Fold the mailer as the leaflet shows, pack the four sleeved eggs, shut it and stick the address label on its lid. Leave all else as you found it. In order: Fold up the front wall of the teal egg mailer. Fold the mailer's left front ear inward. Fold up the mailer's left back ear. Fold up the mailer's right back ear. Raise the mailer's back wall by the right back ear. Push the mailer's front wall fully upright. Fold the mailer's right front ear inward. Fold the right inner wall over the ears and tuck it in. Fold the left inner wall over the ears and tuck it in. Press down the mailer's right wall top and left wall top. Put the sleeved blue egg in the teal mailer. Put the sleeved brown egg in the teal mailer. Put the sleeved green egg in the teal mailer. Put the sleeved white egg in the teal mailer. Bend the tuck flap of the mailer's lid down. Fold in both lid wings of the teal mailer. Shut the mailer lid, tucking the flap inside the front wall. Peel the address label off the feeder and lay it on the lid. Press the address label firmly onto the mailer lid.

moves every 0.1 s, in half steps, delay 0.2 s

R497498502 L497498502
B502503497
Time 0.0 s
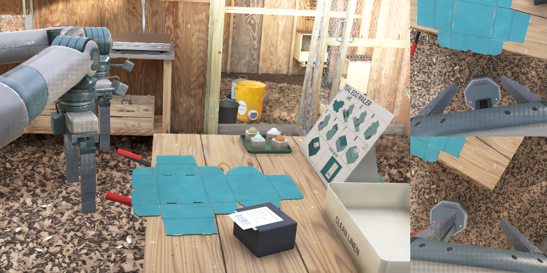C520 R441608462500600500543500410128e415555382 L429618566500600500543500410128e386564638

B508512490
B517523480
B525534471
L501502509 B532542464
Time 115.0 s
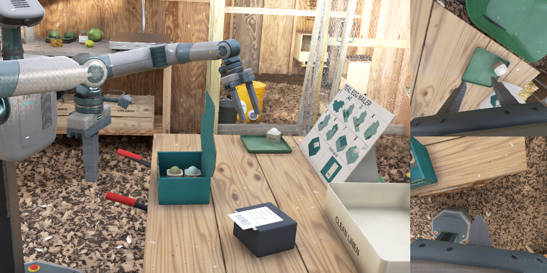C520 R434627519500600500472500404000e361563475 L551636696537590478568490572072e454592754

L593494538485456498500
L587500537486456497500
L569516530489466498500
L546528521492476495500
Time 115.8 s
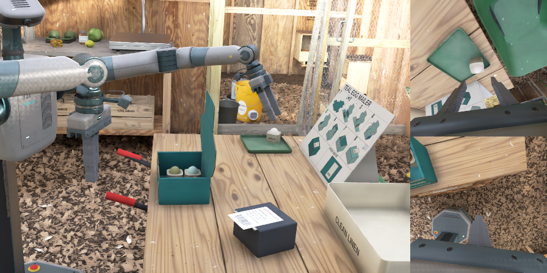C520 R434627519500600500472500404000e361563475 L574639705546587481537500593072e462594743

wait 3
L496496498
L495496496
hold
hold
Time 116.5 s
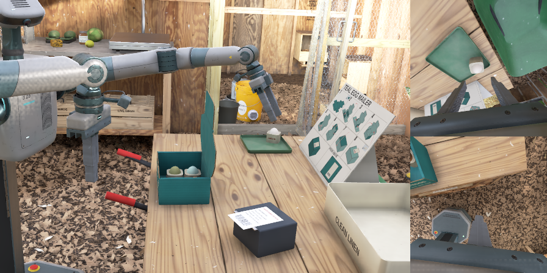C520 R434627519500600500472500404000e361563475 L574639705547587481537500593072e462594743

L497498499
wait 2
L499522503
L500548504
L502570506501502502500
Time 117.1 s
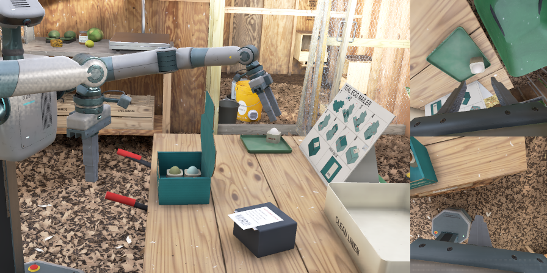C520 R434627519500600500472500404000e361563475 L574640705547586481537500593072e462594744

L500576504
L500572500
L497564499
L497540499
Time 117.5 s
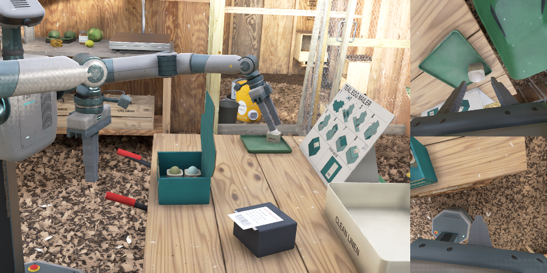C520 R434627519500600500472500404000e361563475 L574653705546587481538500593072e462600744

hold
hold
hold
L497498499500500500496
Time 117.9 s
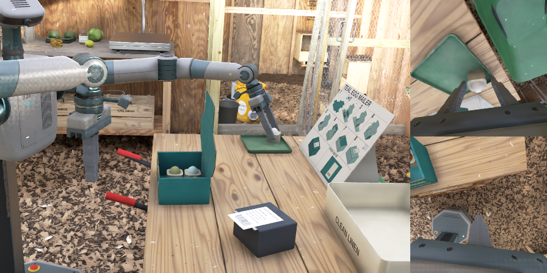C520 R434627519500600500472500404000e361563475 L574658705546587481538500593072e462602744

hold
L497498499500500500496
hold
L497498499502500499496
hold
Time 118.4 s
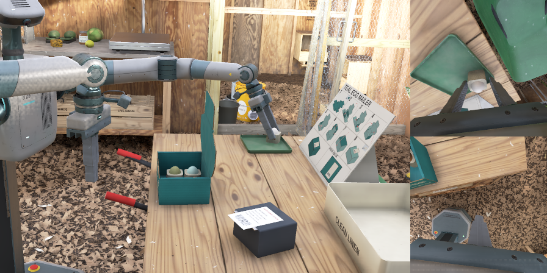C520 R434627519500600500472500404000e361563475 L574658705546587481538500593064e462602744

L498498501499500498496
hold
L498498501500500500496
hold
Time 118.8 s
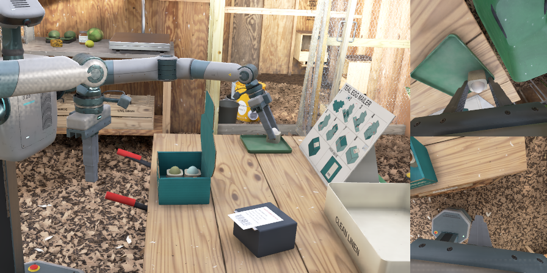C520 R434627519500600500472500404000e361563475 L574658705546587481538500593056e462603744

L497496499500500500496
hold
L497496499500500500496
hold
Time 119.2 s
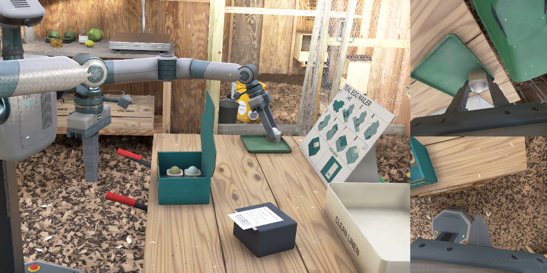C520 R434627519500600500472500404000e361563475 L574658705546587481538500593050e462603744

hold
L497498499500500500506
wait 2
L497480499
L497462499
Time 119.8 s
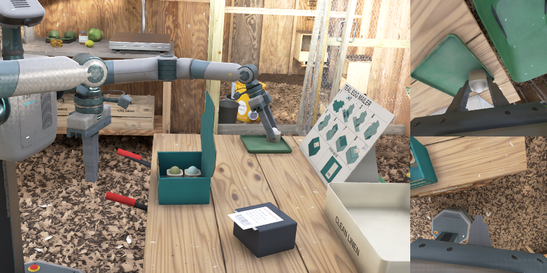C520 R434627519500600500472500404000e361563475 L574658705546587481538500593049e462603744

L497444499
L494436499
L476432489503498508500
L451434474505496518500
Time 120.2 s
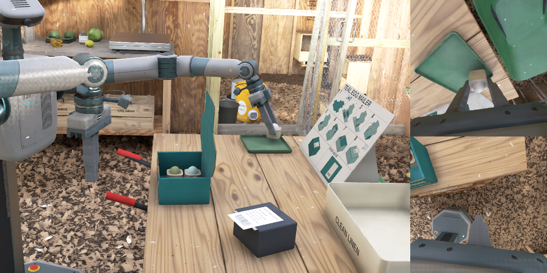C520 R434627519500600500472500404000e361563475 L574651705546587481538500593048e462599744

L420446456506494529500e509450477
L395460443506492536500
L381472435507490538500
L376478431507490538500
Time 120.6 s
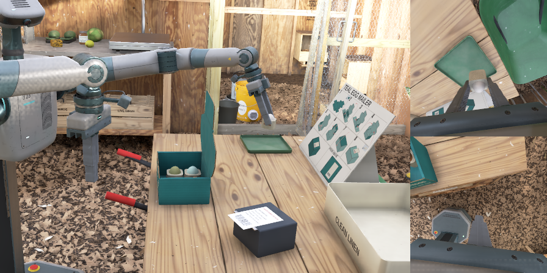C520 R434627519500600500472500404000e361563475 L563642699534593485535502594048e462592742

L375482430509490537500
L375484430510490534500
L376484427509490530500
L377482429509490525500
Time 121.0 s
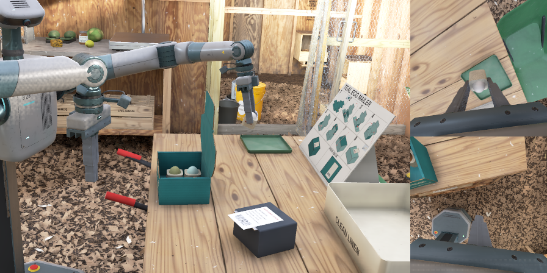C520 R434627519500600500472500404000e361563475 L543639687515598491528504596048e463587740

L379482428507490522500
L380482427507488519500
L383482423508488516500e508476476
L386480421507488512500
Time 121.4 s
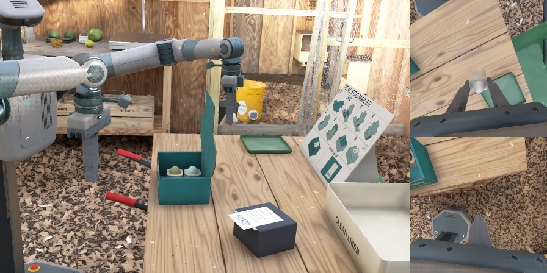C520 R434627519500600500472500404000e361563475 L523636675503600497522502598048e463585738

L388480419506490510500
L389482418506490506500
L392482415504490502500
L399484410504488500500
